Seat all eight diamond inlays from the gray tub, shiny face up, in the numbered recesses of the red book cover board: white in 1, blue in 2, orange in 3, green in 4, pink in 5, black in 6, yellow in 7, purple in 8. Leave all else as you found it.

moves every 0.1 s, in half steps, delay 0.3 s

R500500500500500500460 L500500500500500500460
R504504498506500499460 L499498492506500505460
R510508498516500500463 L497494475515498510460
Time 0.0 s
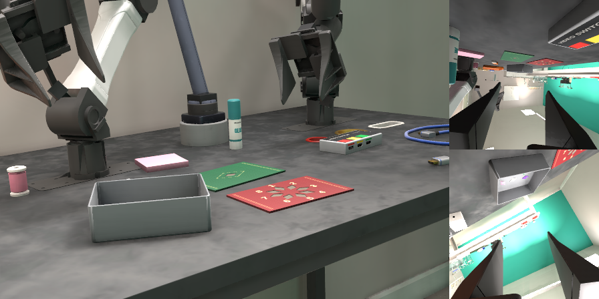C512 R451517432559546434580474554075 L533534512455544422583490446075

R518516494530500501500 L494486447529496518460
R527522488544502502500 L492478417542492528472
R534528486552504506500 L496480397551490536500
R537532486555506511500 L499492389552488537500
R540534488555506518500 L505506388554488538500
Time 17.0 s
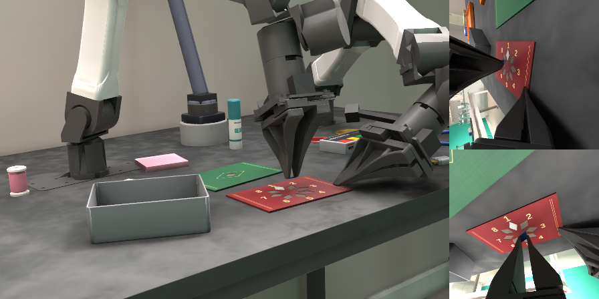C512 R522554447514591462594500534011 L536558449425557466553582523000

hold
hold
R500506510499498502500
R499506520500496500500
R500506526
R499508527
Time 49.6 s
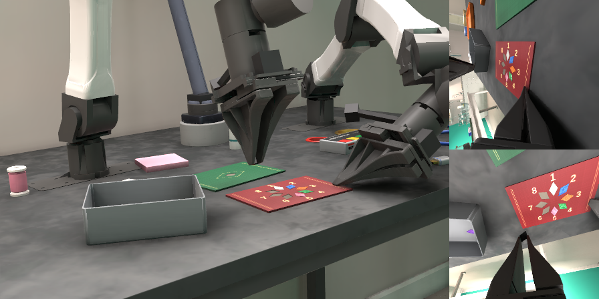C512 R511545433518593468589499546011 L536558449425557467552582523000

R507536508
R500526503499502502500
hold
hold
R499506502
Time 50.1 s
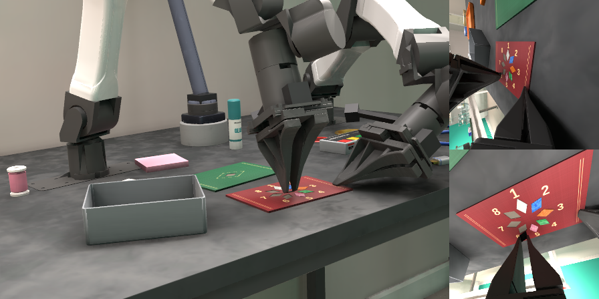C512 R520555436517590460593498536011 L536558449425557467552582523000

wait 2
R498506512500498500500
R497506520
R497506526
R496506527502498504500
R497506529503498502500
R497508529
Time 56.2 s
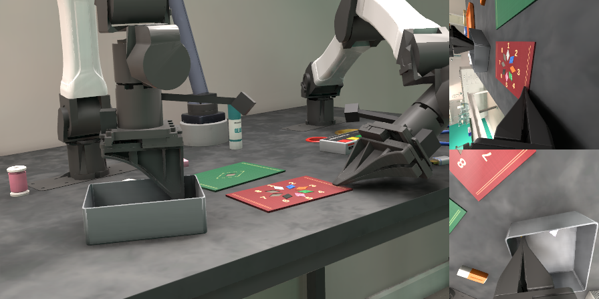C512 R483555429496600497517498401000 L536558449425557467552582523000

R492508491
R491506483502502501500
R489506478
R486506476
R487506474
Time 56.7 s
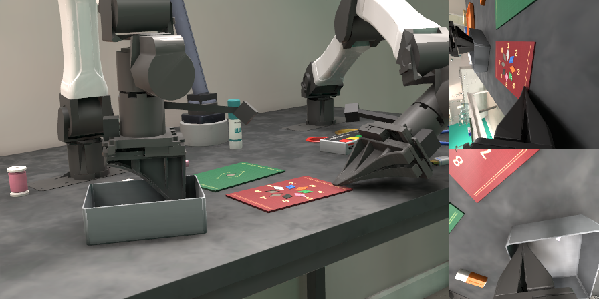C512 R482557428495600498517499402000 L536558449425557467552582523000

R492504481499500502500
R498500490
R500492497499500502500
R498484496497502500518
R481476492494506508500
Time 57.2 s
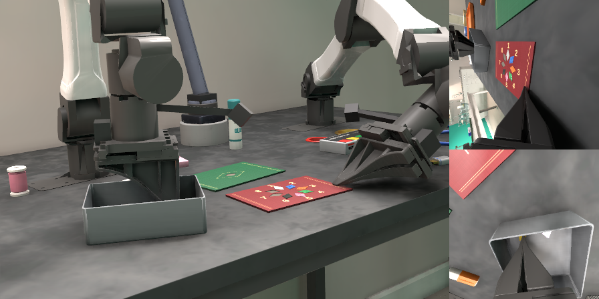C512 R480557424496600498517499401000 L536558449425557467552582523000

R465472490492508514500
R471478492491506511500
R484488495
hold
hold
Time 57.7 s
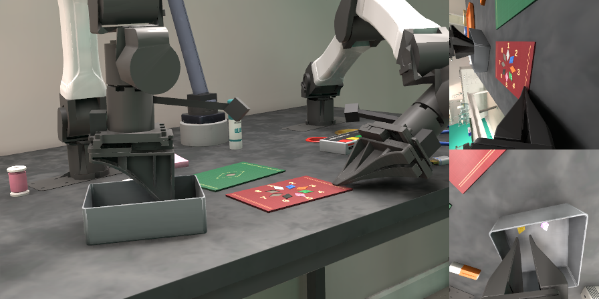C512 R478554424491600497514498401018 L536558449425557467552582523000

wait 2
R509506505500502500500
R521510509500502497500
R525516510501502496500
R527518511
R518524509
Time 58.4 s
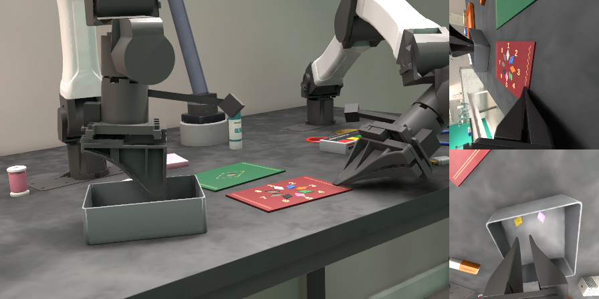C512 R477553423490599494513496401018 L536558449425557467552582523000

R508526506
R501522506
R501512506503500500500
hold
R501508506503500500490
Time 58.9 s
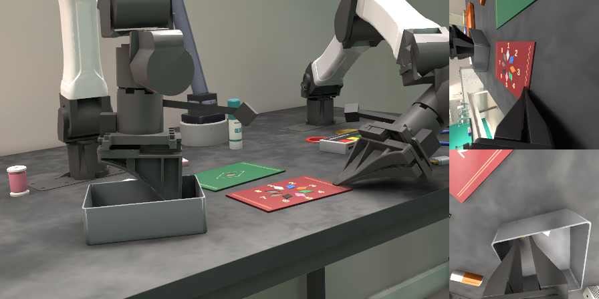C512 R481557425492599494513495401018 L536558449425557467552582523000

hold
hold
hold
hold
hold
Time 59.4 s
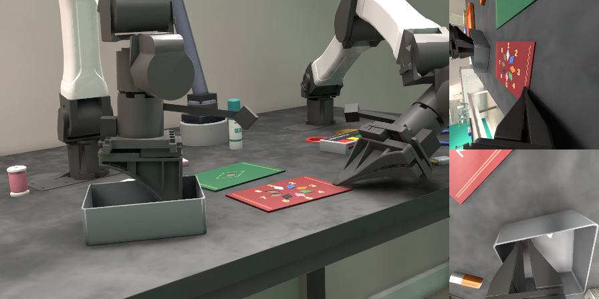C512 R481557425492600495513496401011 L536558449425557467552582523000

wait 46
R496486499502494501500
R491462495499486504500
R484426485498470509500
R486402479494456513500
R519414495492446517500
R559446522491442518500
R596478546491440518500
R613500554489440517500
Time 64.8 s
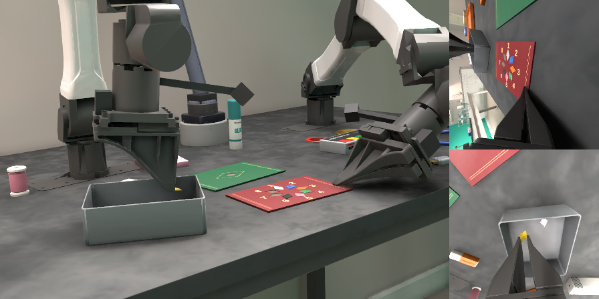C512 R479547423487599493530497405011 L536558449425557467552582523000

R614516556488442516500
R606530554486442514500
R586548546486444512500
R564564536487450510500
R539562521491464508500
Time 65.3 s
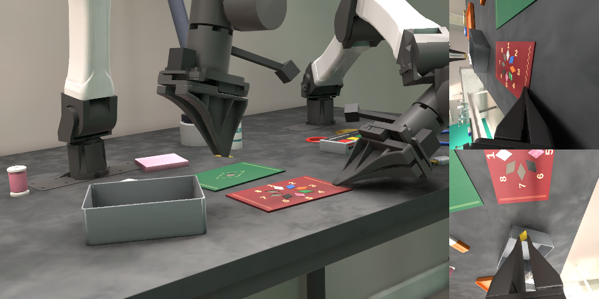C512 R500541432481595476571496429011 L536558449425557467552582523000

R517550511495478506500
R505534504498488503500
R497526500
hold
R498510503
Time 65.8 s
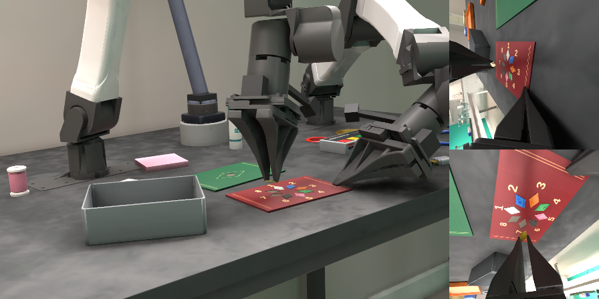C512 R514553439486592462590496457011 L536558449425557467552582523000

hold
hold
R499510502
R501512506
R505510509
R510506513
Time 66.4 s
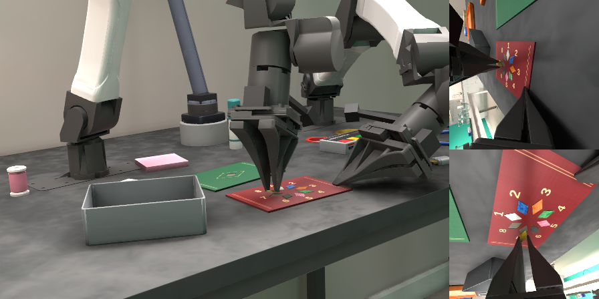C512 R514556439487591462591496460011 L536558449425557467552582523000

R514506514
R516506515
R517506517
R518508519
R518508519
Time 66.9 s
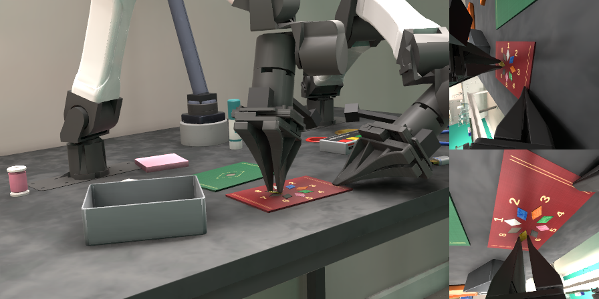C512 R515556441486591461591497459011 L536558449425557467552582523000

hold
R519508518507496495500
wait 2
R518510519
R519510521
hold
R519510521
hold
